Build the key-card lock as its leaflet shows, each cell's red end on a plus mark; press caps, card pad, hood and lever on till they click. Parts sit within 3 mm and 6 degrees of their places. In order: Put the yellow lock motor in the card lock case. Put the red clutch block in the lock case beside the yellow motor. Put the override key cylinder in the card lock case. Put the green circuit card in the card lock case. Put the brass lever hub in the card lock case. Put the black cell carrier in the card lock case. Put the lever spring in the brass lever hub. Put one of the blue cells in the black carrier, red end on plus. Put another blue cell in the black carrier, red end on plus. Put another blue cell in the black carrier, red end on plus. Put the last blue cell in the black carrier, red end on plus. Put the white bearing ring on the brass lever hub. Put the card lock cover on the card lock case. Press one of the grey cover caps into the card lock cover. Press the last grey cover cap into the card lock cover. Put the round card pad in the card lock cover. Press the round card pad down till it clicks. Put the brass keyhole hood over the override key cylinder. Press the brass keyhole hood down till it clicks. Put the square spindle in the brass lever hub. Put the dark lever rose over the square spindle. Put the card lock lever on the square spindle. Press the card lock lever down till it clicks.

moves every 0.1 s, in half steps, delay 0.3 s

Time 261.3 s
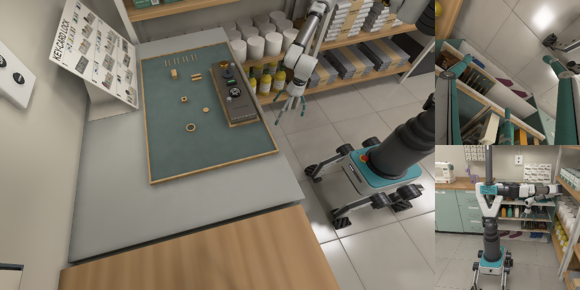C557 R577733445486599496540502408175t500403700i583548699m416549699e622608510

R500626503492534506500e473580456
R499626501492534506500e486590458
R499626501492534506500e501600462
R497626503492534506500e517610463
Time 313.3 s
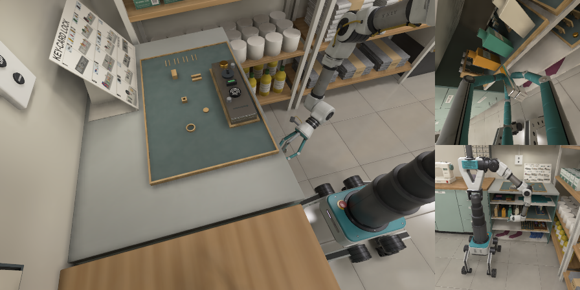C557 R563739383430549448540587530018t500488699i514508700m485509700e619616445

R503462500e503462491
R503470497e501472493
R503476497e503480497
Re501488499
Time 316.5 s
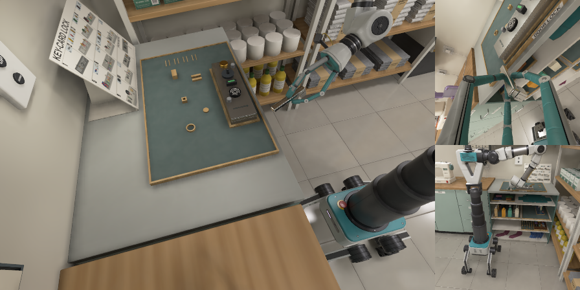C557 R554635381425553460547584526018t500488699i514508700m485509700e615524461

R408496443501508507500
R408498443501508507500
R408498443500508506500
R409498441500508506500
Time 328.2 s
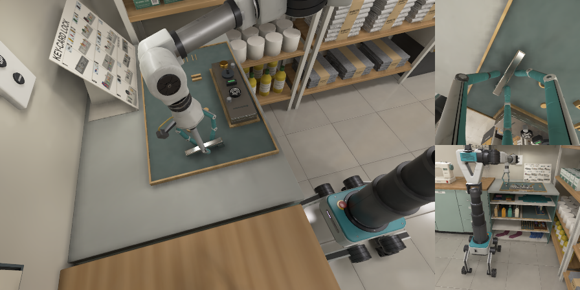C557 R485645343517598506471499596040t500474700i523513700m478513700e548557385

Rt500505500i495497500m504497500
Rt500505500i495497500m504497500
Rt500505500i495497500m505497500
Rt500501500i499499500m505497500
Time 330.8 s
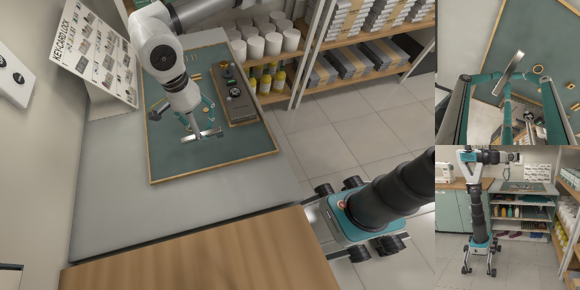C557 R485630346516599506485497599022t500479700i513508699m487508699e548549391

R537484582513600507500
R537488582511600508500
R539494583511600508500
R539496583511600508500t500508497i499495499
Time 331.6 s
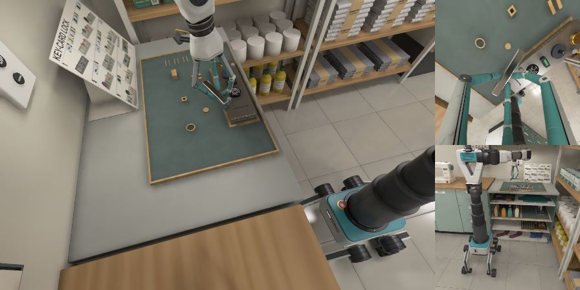C557 R497620376511599504586489550022t500479700i513508699m487508699e562543424

R537496582507600507500
R537498582507600507500
R539500583507600507500
R537502585506600506500
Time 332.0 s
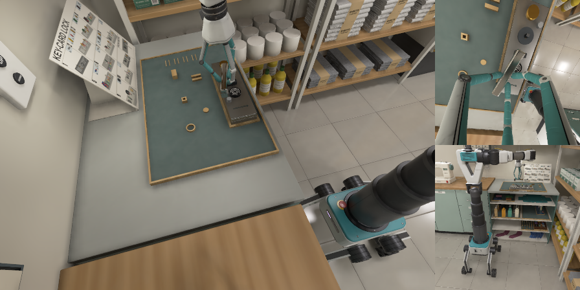C557 R502620389509600504600491498022t500479699i513508699m487508699e572543437

R536506583504600507500
R536510580504596507500
R530518563503578506500
R523524545503556503500
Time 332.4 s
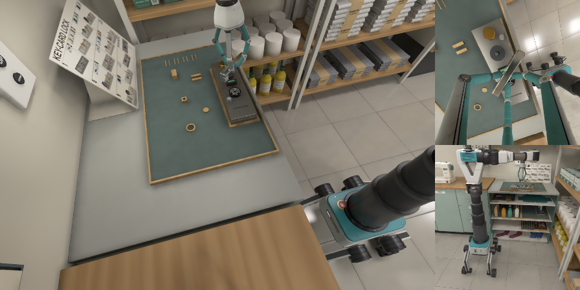C557 R509621406506600503575498434022t500479699i513508699m487508699e583544447

R513518524501532501500
hold
R504498501
hold
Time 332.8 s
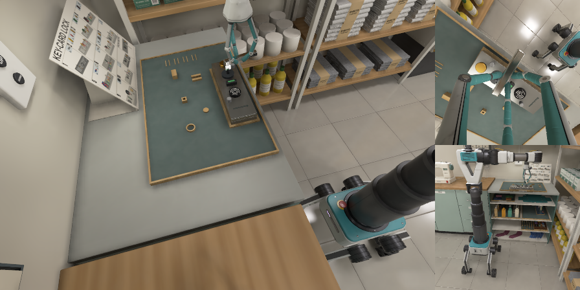C557 R514624419504600502533501406022t500479699i513508699m487508699e593545454

hold
R503498497499500501500
R503502497
R503502500
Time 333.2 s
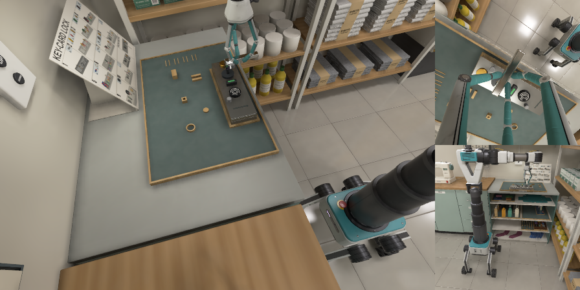C557 R515626420503600502527501404022t500479699i513508699m487508699e594545454

R501502499
R501502499
R503502497
R504502499
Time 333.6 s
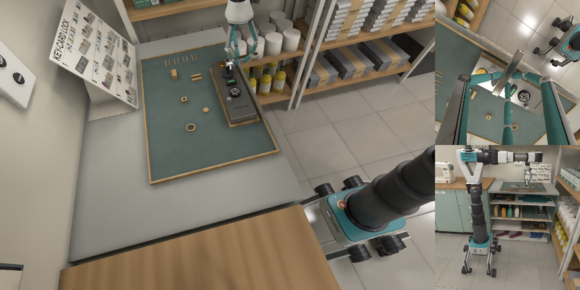C557 R515626420503600502527501404022t500479699i513508699m487508699e594545454

R504502499
hold
R503498497
hold
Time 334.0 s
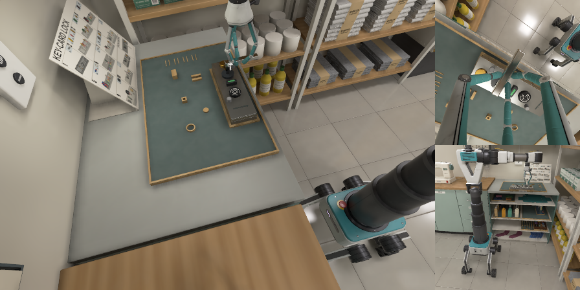C557 R514628420503600501527501404022t500479699i513508699m487508699e594545454

hold
hold
R501502499499502501500
R501506499
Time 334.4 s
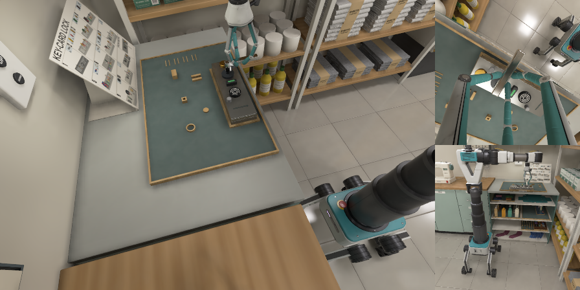C557 R514628420503600502527501404022t500479699i513508699m487508699e594546454

R501508499
R503508497
R503506497
R503506497
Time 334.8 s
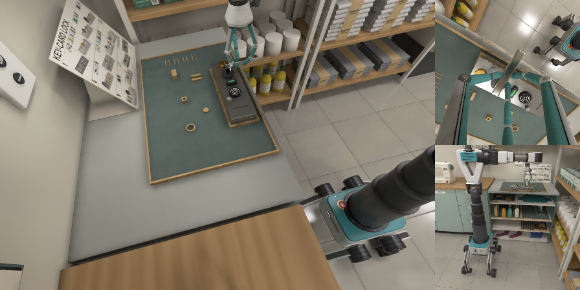C557 R514629420502600501526500403022t500479699i513508699m487508699e594546455

hold
hold
hold
hold
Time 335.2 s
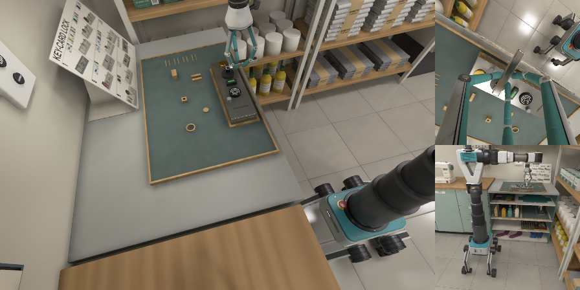C557 R514631420502600501526500403022t500479699i513508699m487508699e594546454

hold
R504498499t500505499i499497499m501496499
Rt500502500i500499500m500499500
Rt500499500i501500500m499500500
Rt500499500i502501500m499501500
Rt500499500i502501500m498501500
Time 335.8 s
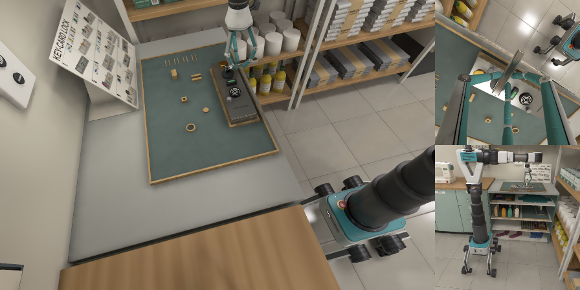C557 R514631420502600501526500403022t500479700i513508699m487508699e594546454

Rt500498500i502501500m497501500
Rt500495499i506503500m494503500
Ri506503500m493503500
Rt500499500i505502500
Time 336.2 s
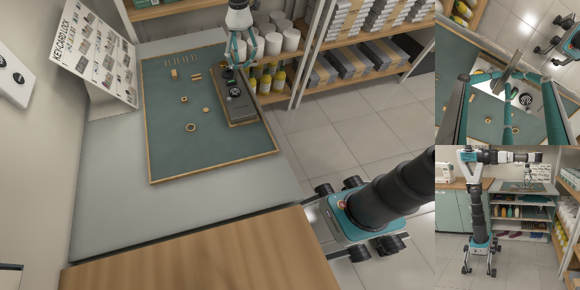C557 R514631420502600501526500403026t500477700i515510699m486509699e594546454

Rt500502500
R503494497
R503478497t500501500
R499462499500502500500
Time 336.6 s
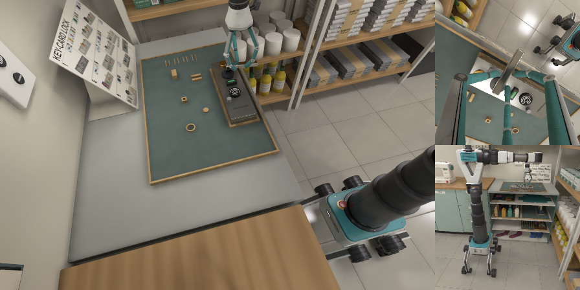C557 R514631420502600501526500403038t500473699i521513699m478512699e594546454

R483456497e487488493
R463464497500502503500e473490485
R450476493499500504500e464492479
R450488496
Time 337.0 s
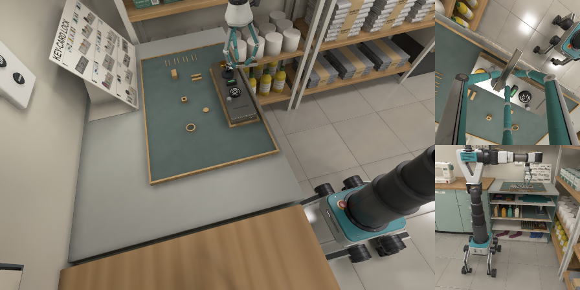C557 R514627420502600501526500403038t500475699i522513699m478512699e594546455

R467494496
R487496499
hold
hold
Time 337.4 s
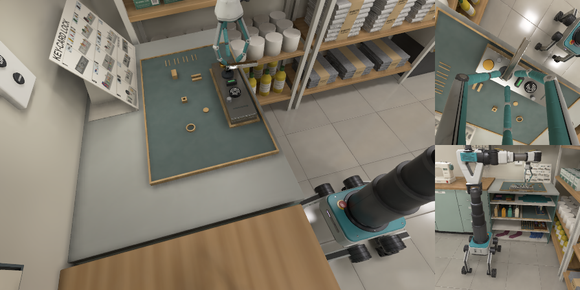C557 R505624420501600500525500403038t500475699i522513699m478512699e589544451

hold
hold
Rt500515503i496498503m504498503
Rt500547501i492499509m509494508
Rt500576489i482496511m515490511
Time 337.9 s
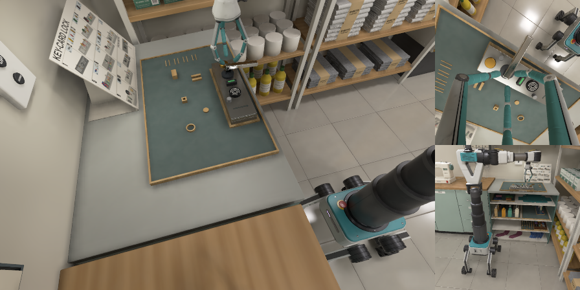C557 R504624419501600500525500403038t500475699i522513699m478512699e588544450

Rt500579474i477493509m519488509
Rt500553474
hold
Rt500503498i500501500m501500499
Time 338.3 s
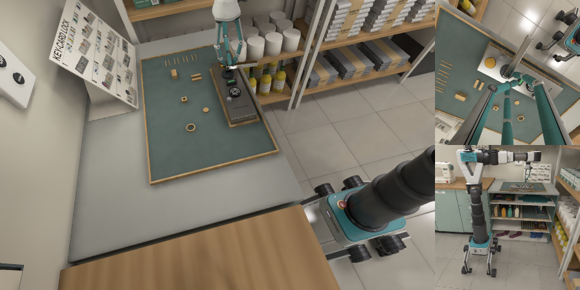C557 R504624419500600500525500403033t500540696i511511711m488506711e588544450

Rt500488509i497497496m499503496
Rt500465520i503497480m499504482
Rt500448520i509498454m496506456
Rt500445513i514501442m489511447
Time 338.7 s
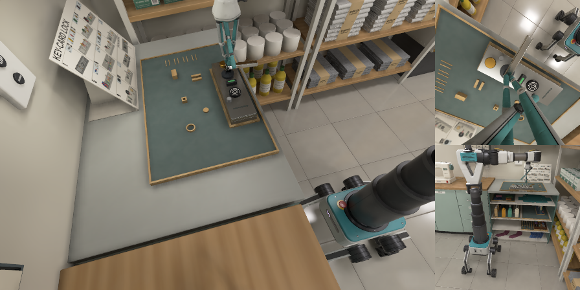C557 R504624419501600500525500403045t500575677i500509714m498498712e588544450

Rt500461505i513502456m486512462
Rt500467509i505503477
Rt500488502i503501492m495505495
Rm498501494
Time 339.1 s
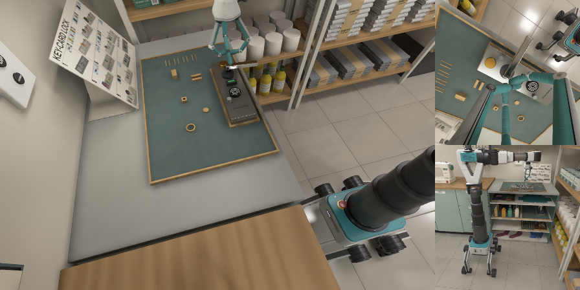C557 R504624419501600500525500403019t500524694i511505661m489500663e588544450

R503498497
R503508497
R501518499
R500522497
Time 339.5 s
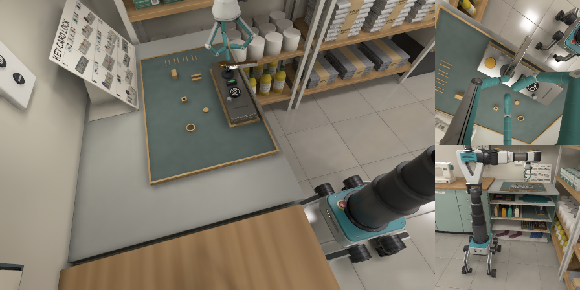C557 R504624419501600500525500403008t500500700i513508646m486508648e588544450

R499518499
R499512496500500503500
R499510496
R500512497
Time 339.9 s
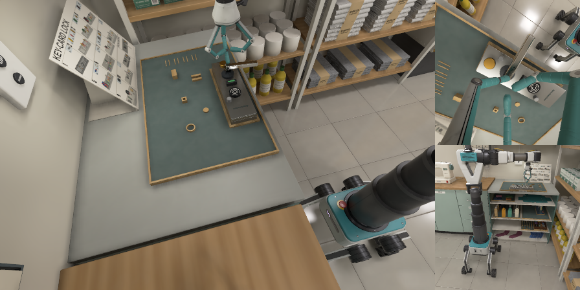C557 R504627419501600500525500403008t500500700i514508645m487508646e587545450

R499516499
hold
Rt500496502
Rt500495503
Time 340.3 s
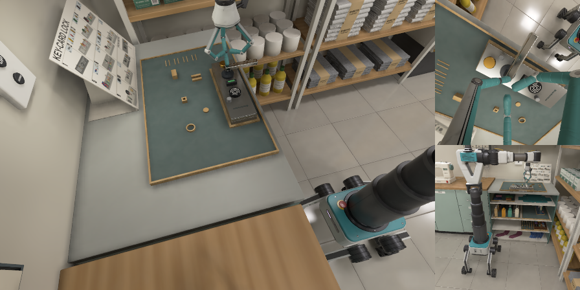C557 R503628419499600500525500403010t500503698i514508645m487508646e587545450

Rt500494503
hold
Rt500493504
R503500497
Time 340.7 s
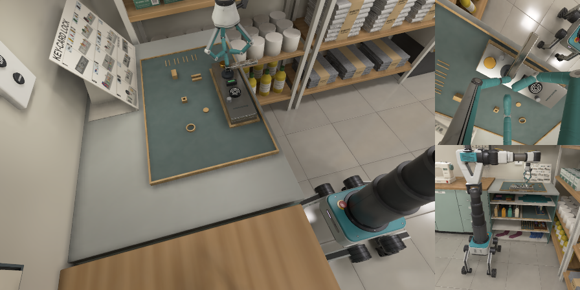C557 R503628419499600500525500403010t500503698i514508645m487508646e587545450

R503486497t500493504
R501466499t500493503
R503446500
R504426499t500502499
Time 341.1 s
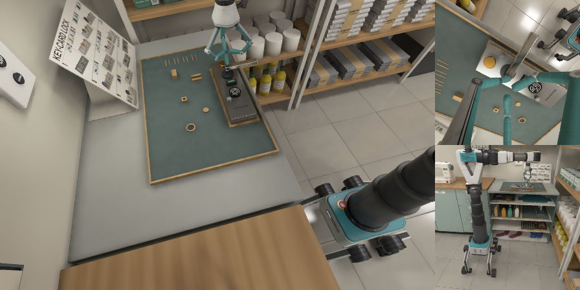C557 R503628419499600500525500403009t500501700i514508645m487508646e587545450

R503422497t500504498
R503432497t500504498
R503450497
R503470497
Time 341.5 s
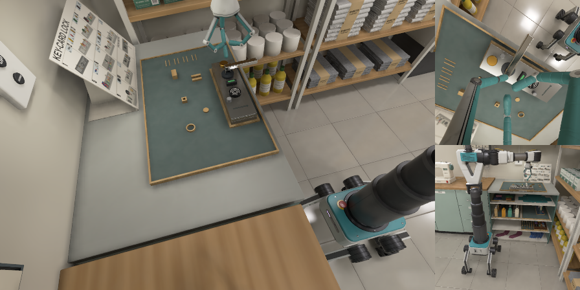C557 R503619419499600500525500403010t500497701i514508645m487508646e587544450

hold
hold
hold
hold
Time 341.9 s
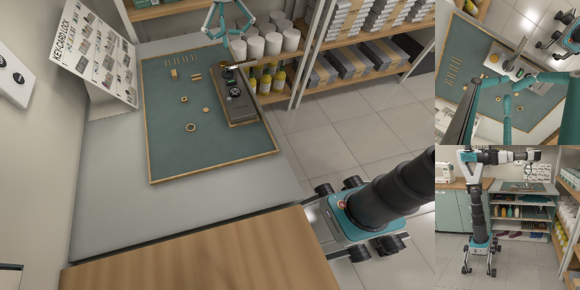C557 R503611419499600500525500403009t500499700i514508645m487508646e587542450

hold
hold
hold
hold
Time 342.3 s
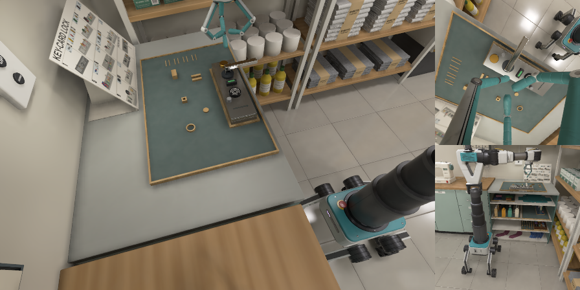C557 R503611419500600500525500403009t500499700i514508645m487508646e587542450

hold
hold
hold
hold
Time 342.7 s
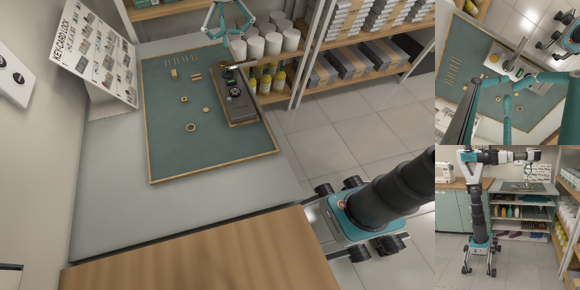C557 R503611419500600500525500403009t500499700i514508645m487508646e587542450

done
